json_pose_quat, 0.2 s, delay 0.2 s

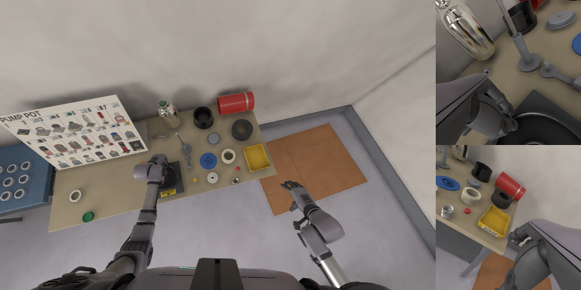R 230 -340 173, 0 0 -100, 99 15 0, 96, tips 15 -12 123, 26 105 124, 5 106 125, -16 106 122, -40 102 103. L 400 324 46, -14 -3 -99, -99 0 14, 0, tips 15 -37 125, 21 -51 126, 5 -51 125, -12 -43 56, -28 -40 50. Base. Camera 215 1 924, 35 1 -94, 2 -100 0
{"right": {"position": [0.230, -0.340, 0.173], "rotation": [0.000, 0.651, 0.759, 0.001], "gripper": 0.096, "thumb": [0.015, -0.012, 0.123], "index": [0.026, 0.105, 0.124], "middle": [0.005, 0.106, 0.125], "ring": [-0.016, 0.106, 0.122], "little": [-0.040, 0.102, 0.103]}, "left": {"position": [0.400, 0.324, 0.046], "rotation": [0.062, 0.705, -0.706, -0.040], "gripper": 0.000, "thumb": [0.015, -0.037, 0.125], "index": [0.021, -0.051, 0.126], "middle": [0.005, -0.051, 0.125], "ring": [-0.012, -0.043, 0.056], "little": [-0.028, -0.040, 0.050]}, "base": [0.000, 0.000, 0.000]}

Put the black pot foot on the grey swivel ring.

{"left": {"position": [0.400, 0.324, 0.045], "rotation": [0.063, 0.705, -0.705, -0.041], "gripper": 0.009, "thumb": [0.015, -0.031, 0.124], "index": [0.021, -0.060, 0.125], "middle": [0.005, -0.059, 0.125], "ring": [-0.012, -0.042, 0.057], "little": [-0.028, -0.040, 0.052]}}
